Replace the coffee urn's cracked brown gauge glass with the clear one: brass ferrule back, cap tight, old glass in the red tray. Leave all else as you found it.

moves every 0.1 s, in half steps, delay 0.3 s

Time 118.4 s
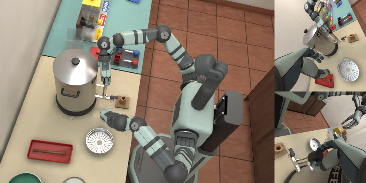C557 R512841476500600500525500403037t513515604i520564606m505564605r492534555e577785515 L516821406500600500555500417032t512483605i520438606m505438605r492466555e580777337

R504498502500496500500t500506499i500498500m500498499
R504498502500516500500t501520494i499492498m500492497r500500498
R504498500500534500500t503533487i498486496m499486494
R504498500500556500500t504534486i498484495m499484493r500500497
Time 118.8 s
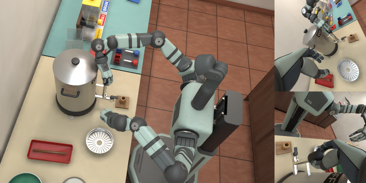C557 R512841476500600500551500414029t513517605i520559605m505560605r492534555e570789509 L516821406500600500555500417032t512483605i520438606m505438605r492466555e580777337

R504496498500576500500i498483495m500483493
R504496498500592500500t504531487m500484494r500500498
R502496498500604500500t503528489i498486496m500486495r500500498e557480551
R502496500500610500500t503524492i498489497m500489496r500500498
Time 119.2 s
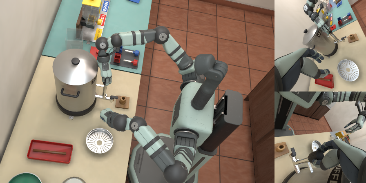C557 R512841476500600500520500402025t512521604i520559605m504559604r492534553e575786514 L516821406501600500555500417032t512483605i520438606m505438605r492466555e580777337

R502496500500610500500t503519495i499492498m500491498r500500498
R502496498500610500500t503515496i499493498m500493498r500500498
R502498498500610500500t502512497i499494499m500494498r500501498
R502498498500610500500t502510498i499495499m500494498
